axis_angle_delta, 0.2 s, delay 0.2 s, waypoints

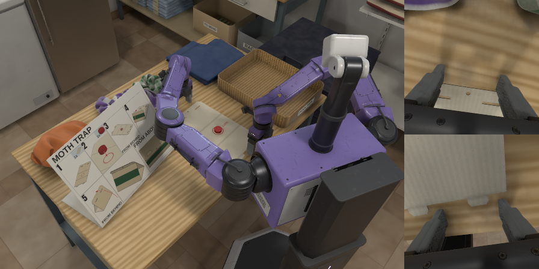R 324 21 812, 0 0 -100, 47 -88 0, 79. L 639 225 821, 0 0 -100, 47 -89 0, 81. Base. Camera -446 565 1921, 61 -25 -75, -37 -93 1

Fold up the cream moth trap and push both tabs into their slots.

right position: 0.7 0.3 -0.1; rotation: 0.94 -0.32 -0.14 0.1
left position: -0.8 -0.4 -1.0; rotation: -0.12 -0.95 0.30 0.2
base: 0.0 0.0 0.0
